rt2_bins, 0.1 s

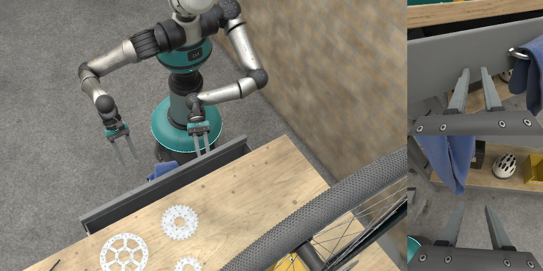R 294 -413 739, 65 0 -76, 0 -100 0, 40. L 456 -180 786, 91 -33 -25, -34 -94 1, 22. Camera 1130 -625 2140, -47 30 -83, 51 86 2

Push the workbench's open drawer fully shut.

0 128 128 128 128 128 128 127 130 128 128 128 128 128 185
